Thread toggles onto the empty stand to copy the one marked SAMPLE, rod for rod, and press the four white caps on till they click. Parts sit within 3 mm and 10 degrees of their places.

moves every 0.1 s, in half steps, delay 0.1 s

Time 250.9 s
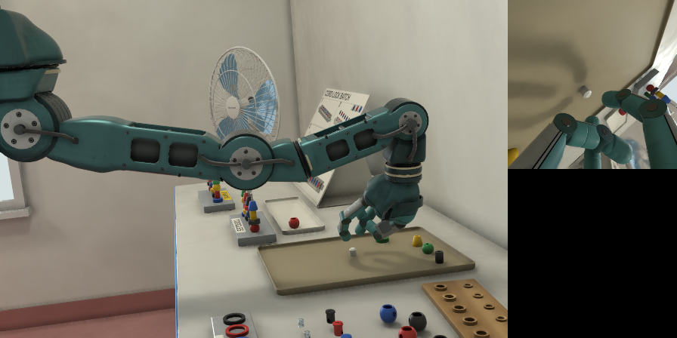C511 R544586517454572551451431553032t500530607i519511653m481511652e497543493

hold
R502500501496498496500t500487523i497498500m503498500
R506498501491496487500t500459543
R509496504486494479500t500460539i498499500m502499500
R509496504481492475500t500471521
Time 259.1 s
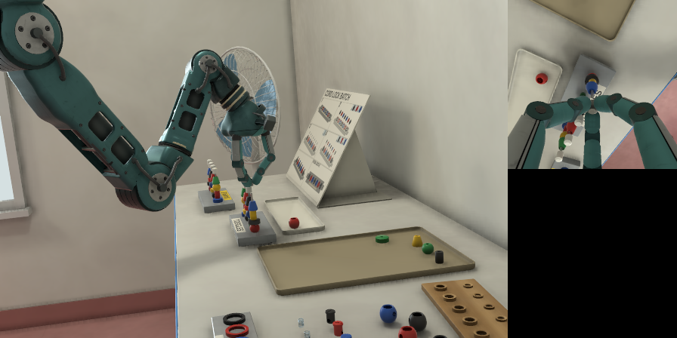C511 R496564558500600500400500494006t500489651i510506652m489506652e449556526

Ri473486480
R501510498506500501500i473486480
R504518497510500503500i473486480
R502522496508500502500i473486479
R501518498i473486479
R500518500i473486479
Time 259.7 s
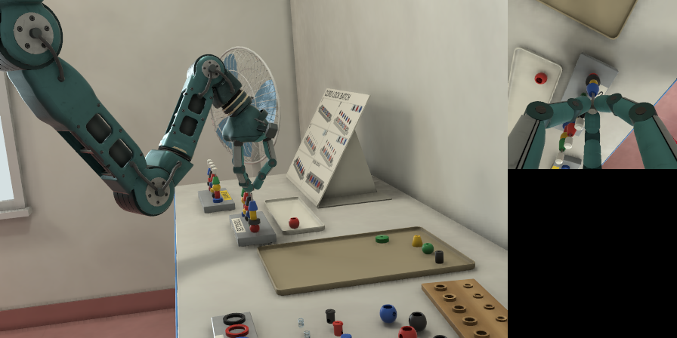C511 R496567558499600505400499494006t500489651i510506652m489506652e448558523

R499518502i473486480
R500516500i473486480
R500514500i473486480
R500516500i473486480
R500516500i473486480
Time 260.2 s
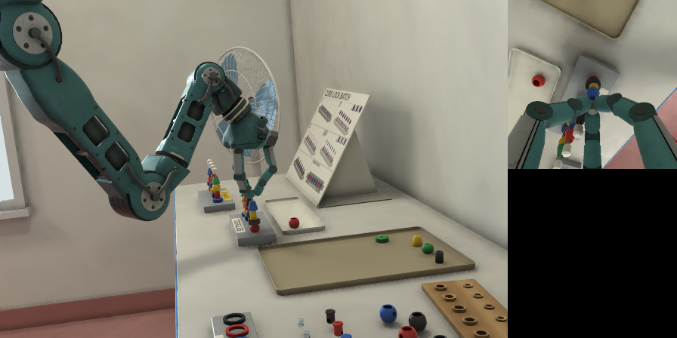C511 R496570558499600505400500494006t500489651i510506652m489506651e446560521

R500516500t500519489i473486480
Ri473486480
Ri473486480
Ri473486480
R500512500i473486480
R499506502i473486480
R500498500i473486480
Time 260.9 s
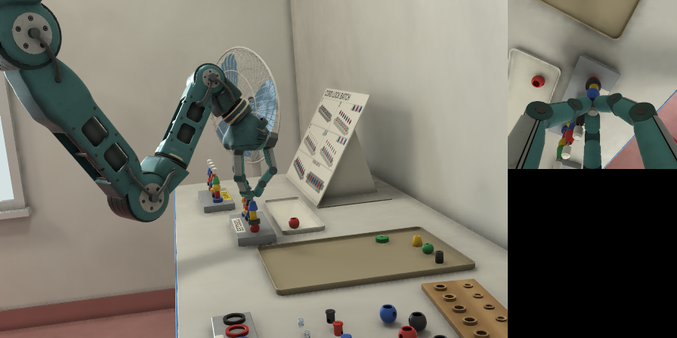C511 R496571558500600506400500494006t500490651i509505651m489506651e446560521

R500494500i473486480
R500494500i473487480
Ri473487480
Ri473487480
Ri473487480
Ri473487480
Rt500515491i479490486m522488484
Rt500505497i492496496m508496495
Rt500499500i501500500m499500500
Rt500499500
